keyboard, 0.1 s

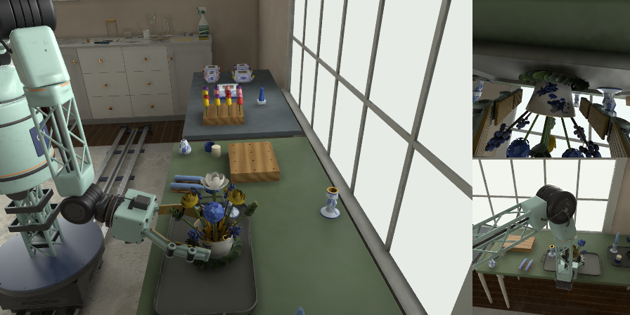R -92 630 727, 95 30 -5, 6 0 100, 137. Base. Camera 689, -1 48 88, 100 3 0

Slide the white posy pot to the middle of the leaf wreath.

> w1
